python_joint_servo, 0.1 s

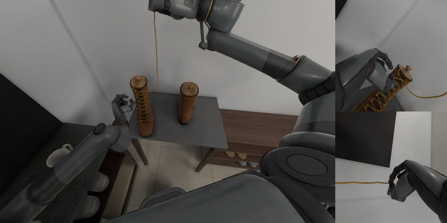R joints 56 81 -41 107 10 33 28, 581 -100 579, 76 64 -11, -53 71 47, 0, tips 18 41 107, 24 50 109, 6 45 65, -13 42 58. L joints 18 45 -39 130 149 57 -28, 570 50 247, 74 -67 -10, -67 -73 -12, 3, tips 17 -32 108, 25 -60 109, 6 -44 75, -13 -40 67. Torso joints 635. Base. Camera 125 -21 630, 62 -17 -76, -27 -96 0
right.servo_j([0.973, 1.412, -0.721, 1.864, 0.173, 0.581, 0.487])
right.gripper.move(0.000)
right.move_thumb(0.018, 0.041, 0.107)
right.move_index(0.024, 0.050, 0.109)
right.move_middle(0.006, 0.045, 0.065)
right.move_ring(-0.013, 0.042, 0.058)
left.servo_j([0.309, 0.782, -0.682, 2.265, 2.595, 1.002, -0.493])
left.gripper.move(0.003)
left.move_thumb(0.017, -0.032, 0.108)
left.move_index(0.025, -0.060, 0.109)
left.move_middle(0.006, -0.044, 0.075)
left.move_ring(-0.013, -0.040, 0.067)
torso.move(0.635)
base.move(0.000, 0.000, 0.000)

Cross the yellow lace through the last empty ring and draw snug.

right.servo_j([0.827, 1.460, -0.666, 1.966, 0.184, 0.501, 0.443])
right.move_thumb(0.018, 0.045, 0.105)
right.move_index(0.023, 0.047, 0.106)
right.move_ring(-0.013, 0.041, 0.058)
left.servo_j([0.322, 0.815, -0.689, 2.242, 2.548, 0.906, -0.464])
left.move_thumb(0.018, -0.033, 0.108)
left.move_index(0.025, -0.061, 0.109)
left.move_middle(0.006, -0.043, 0.075)
